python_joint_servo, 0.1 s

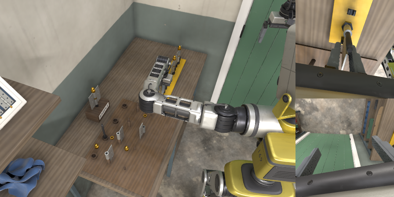R joints 151 -1 -126 59 -23 101 -134, 403 -4 478, 0 0 -100, 0 100 0, 110. L joints 74 80 -80 92 -93 84 -4, 405 474 101, 0 0 -100, -27 -96 0, 19. Torso joints 424. Base. Camera -503 453 1082, 65 7 -76, 11 -99 0
right.servo_j([2.640, -0.024, -2.204, 1.031, -0.393, 1.764, -2.342])
right.gripper.move(0.110)
left.servo_j([1.284, 1.395, -1.394, 1.599, -1.625, 1.463, -0.067])
left.gripper.move(0.019)
torso.move(0.424)
base.move(0.000, 0.000, 0.000)

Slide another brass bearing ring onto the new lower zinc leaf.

left.servo_j([1.290, 1.397, -1.389, 1.601, -1.624, 1.474, -0.067])
